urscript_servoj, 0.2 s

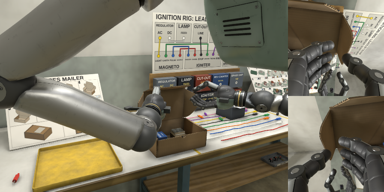R joints 25 55 -103 125 60 -2 -153, 417 -80 218, 83 56 -2, -2 -1 -100, 15, tips 0 -18 145, 23 13 146, 0 15 147, -23 18 147. L joints 26 58 -104 125 60 0 -151, 416 95 215, 82 -57 -1, 1 -1 100, 16, tips 0 20 145, 23 -12 146, 0 -14 146, -23 -16 147. Torso joints 843. Base. Camera -224 429 416, 89 -38 -25, -40 -92 -1
servoj([0.4411, 0.9678, -1.8040, 2.1835, 1.0449, -0.0396, -2.6724]) # right
rq_move(225) # right
set_thumb([0.000, -0.018, 0.145]) # right
set_index([0.023, 0.013, 0.146]) # right
set_middle([0.000, 0.015, 0.147]) # right
set_ring([-0.023, 0.018, 0.147]) # right
servoj([0.4492, 1.0089, -1.8157, 2.1735, 1.0396, -0.0005, -2.6378]) # left
rq_move(223) # left
set_thumb([0.000, 0.020, 0.145]) # left
set_index([0.023, -0.012, 0.146]) # left
set_middle([0.000, -0.014, 0.146]) # left
set_ring([-0.023, -0.016, 0.147]) # left
set_torso([0.843])
set_base([0.000, 0.000, 0.0000])

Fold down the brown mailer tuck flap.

servoj([0.5199, 1.1458, -1.7983, 2.4180, 0.8846, -0.3108, -2.5417]) # right
rq_move(181) # right
set_thumb([0.000, -0.030, 0.145]) # right
set_index([0.023, 0.027, 0.147]) # right
set_middle([0.000, 0.027, 0.146]) # right
set_ring([-0.023, 0.029, 0.147]) # right
servoj([0.5762, 1.1943, -1.8584, 2.4053, 0.8757, -0.2653, -2.5018]) # left
rq_move(175) # left
set_thumb([0.000, 0.033, 0.144]) # left
set_index([0.023, -0.027, 0.146]) # left
set_middle([0.000, -0.027, 0.146]) # left
set_ring([-0.023, -0.027, 0.147]) # left
set_torso([0.842])
set_base([0.000, 0.000, -0.0003])
